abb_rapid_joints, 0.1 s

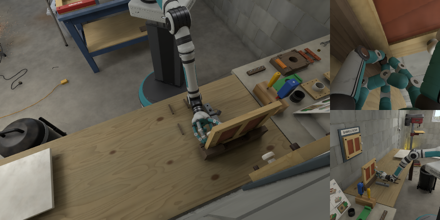R joints -47 93 62 15 -65 66, 653 554 76, 83 55 0, 53 -79 30, 15, tips 0 -14 145, 111 -36 130, 9 12 149, -9 15 150, 20 7 93. Torso joints 812. Base. Camera 994 539 906, -43 -26 -86, -41 91 -7
MoveAbsJ [-47.1,92.6,61.5,14.9,-64.9,66.0], vmax, fine, tool0;
g_MoveTo 15.2;
Set_thumb [0.0,-14.5,145.1];
Set_index [110.8,-35.7,129.8];
Set_middle [9.0,11.9,148.9];
Set_ring [-9.1,14.7,149.8];
Set_little [20.1,6.7,93.0];
Set_torso [811.8];
Set_base [0.0,0.0,0.0];

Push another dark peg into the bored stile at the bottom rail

MoveAbsJ [-47.0,92.6,61.5,14.7,-64.8,66.0], vmax, fine, tool0;
g_MoveTo 20.4;
Set_thumb [0.0,-23.5,143.1];
Set_index [111.6,-36.0,129.1];
Set_middle [9.0,11.8,148.9];
Set_ring [-9.4,14.7,149.9];
Set_little [19.9,6.7,93.1];
Set_base [-0.1,0.0,0.0];
